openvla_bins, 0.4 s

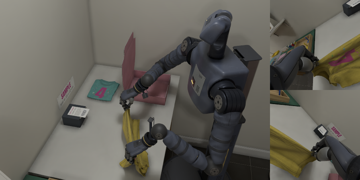R -50 106 1653, -8 77 63, -99 -1 -10, 0, tips 15 42 124, 22 53 126, 2 50 125, -13 47 122, -28 49 109. L -13 330 1379, -8 78 62, 99 -1 14, 0, tips 15 -43 124, 22 -53 127, 2 -49 125, -13 -47 121, -27 -49 109. Base. Camera 1264, 0 -77 -63

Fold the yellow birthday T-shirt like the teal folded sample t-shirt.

127 126 127 128 127 128 0 128 128 128 128 128 128 128 128 128 128 128 128 128 128 128 127 127 127 128 128 129 0 128 128 128 128 128 128 128 128 128 128 128 128 128 128 128 128 128 128
